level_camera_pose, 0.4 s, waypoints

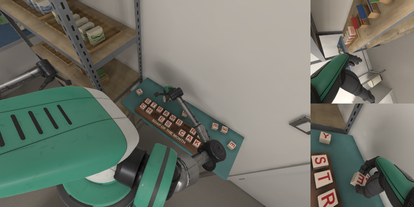R 118 812 543, -1 100 1, -7 -1 100, 32, tips 15 23 124, 23 70 125, 6 70 125, -10 40 63, -21 40 57. L -587 659 522, -69 70 -20, 1 -27 -96, 96, tips 15 12 123, 21 -106 124, 4 -106 125, -13 -107 122, -28 -104 102. Base. Camera 879, 4 85 52, 100 -5 0
R530703386499600501493499600032t500500500i500500500m500500500r500500500l500500500 L353665381431570480501473404096t500500500i500500500m500500500r500500500l500500500 B500500500

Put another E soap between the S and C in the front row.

R531699378500600502458498591016t501514496i499492499m499492497r500500495l501501497 L353665380
